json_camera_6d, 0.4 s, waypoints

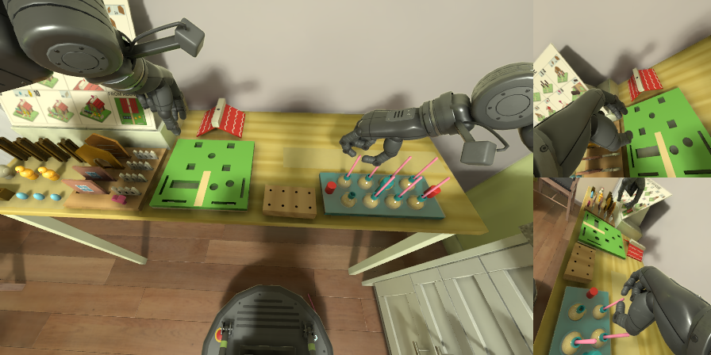R 201 -43 427, -9 51 85, -88 -45 18, 5, tips 18 32 106, 18 60 108, 7 44 67, -10 42 58, -22 41 53. L -185 -116 393, 1 57 82, 19 80 -56, 32, tips 15 -23 124, 24 -70 125, 7 -70 125, -10 -40 66, -21 -39 59. Base. Camera 1238, 0 -57 -82
{"right": {"position": [0.201, -0.043, 0.427], "rotation": [-0.475, 0.732, -0.489, -0.875, -0.451, 0.175], "gripper": 0.005, "thumb": [0.018, 0.032, 0.106], "index": [0.018, 0.060, 0.108], "middle": [0.007, 0.044, 0.067], "ring": [-0.010, 0.042, 0.058], "little": [-0.022, 0.041, 0.053]}, "left": {"position": [-0.185, -0.116, 0.393], "rotation": [0.982, -0.157, 0.103, 0.188, 0.804, -0.564], "gripper": 0.032, "thumb": [0.015, -0.023, 0.124], "index": [0.024, -0.070, 0.125], "middle": [0.007, -0.070, 0.125], "ring": [-0.010, -0.040, 0.066], "little": [-0.021, -0.039, 0.059]}, "base": [0.000, 0.000, 0.000]}

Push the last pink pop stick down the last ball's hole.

{"right": {"position": [0.221, -0.069, 0.372], "rotation": [-0.474, 0.732, -0.489, -0.876, -0.450, 0.176], "gripper": 0.008, "thumb": [0.017, 0.029, 0.106], "index": [0.017, 0.064, 0.107], "middle": [0.007, 0.044, 0.074], "ring": [-0.010, 0.040, 0.064], "little": [-0.022, 0.041, 0.057]}, "left": {"position": [-0.185, -0.116, 0.393], "rotation": [0.984, -0.150, 0.100, 0.181, 0.807, -0.562], "gripper": 0.032, "thumb": [0.015, -0.024, 0.124], "index": [0.024, -0.071, 0.125], "middle": [0.007, -0.070, 0.125], "ring": [-0.010, -0.041, 0.065], "little": [-0.021, -0.039, 0.059]}, "base": [0.000, 0.001, 0.000]}
